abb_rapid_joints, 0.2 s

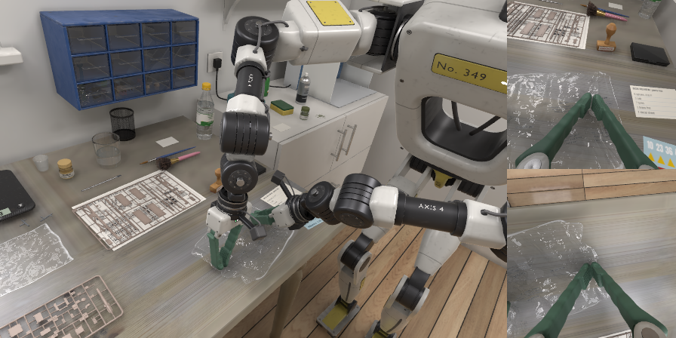R joints 117 25 -110 74 -63 -3 46, 675 -252 14, 12 1 -99, 99 5 12, 0. L joints 91 -8 -88 65 -38 -7 -124, 504 -292 26, 0 -73 -69, -100 0 0, 1. Torso joints 394. Camera 1053 112 630, -65 -52 -55, -68 72 12
T_ROB_R: MoveAbsJ [116.8,25.3,-110.0,73.7,-62.8,-3.1,46.3], vmax, fine, tool0;
T_ROB_R: g_MoveTo 0.0;
T_ROB_L: MoveAbsJ [91.5,-8.2,-88.3,64.9,-38.3,-7.1,-123.8], vmax, fine, tool0;
T_ROB_L: g_MoveTo 1.3;
Set_torso [394.2];

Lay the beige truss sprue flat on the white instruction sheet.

T_ROB_R: MoveAbsJ [116.5,23.8,-110.5,67.8,-62.2,-0.8,42.6], vmax, fine, tool0;
T_ROB_L: MoveAbsJ [92.0,-9.0,-88.2,61.6,-37.9,-4.4,-125.2], vmax, fine, tool0;
T_ROB_L: g_MoveTo 0.0;
